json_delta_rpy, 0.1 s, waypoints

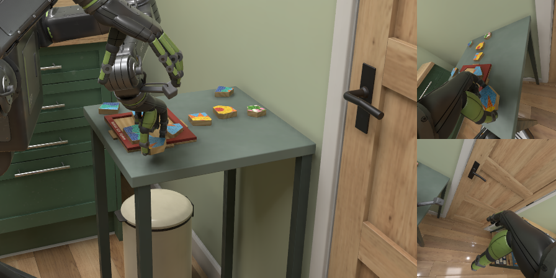R 335 -361 300, 0 0 -100, 100 0 0, 96, tips 15 -12 123, 21 106 124, 4 106 125, -13 107 122, -28 104 102. L 363 -71 46, 1 1 -100, -49 -87 -2, 41, tips 15 -9 125, 15 -86 126, 7 -44 72, -10 -40 64, -21 -39 58. Base. Camera 334 -1351 635, 11 90 -41, 99 -11 2

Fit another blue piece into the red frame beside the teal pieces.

{"right": {"position": {"x": 0.3, "y": -0.2, "z": -0.1}, "rotation": {"roll": -0.1, "pitch": 0.0, "yaw": 0.0}}, "left": {"position": {"x": 1.3, "y": 12.6, "z": 14.1}, "rotation": {"roll": -0.2, "pitch": 0.1, "yaw": -13.9}, "grip": 0.27, "thumb": {"thumb_x": -0.2, "thumb_y": -4.7, "thumb_z": 0.0}, "index": {"index_x": 0.5, "index_y": 2.5, "index_z": 0.0}, "middle": {"middle_x": 0.0, "middle_y": 0.0, "middle_z": -2.8}, "ring": {"ring_x": 0.0, "ring_y": 0.0, "ring_z": -2.9}, "little": {"little_x": 1.2, "little_y": -0.5, "little_z": -2.1}}, "base": {"forward": -0.1, "left": 0.0, "turn_left": 0.0}}
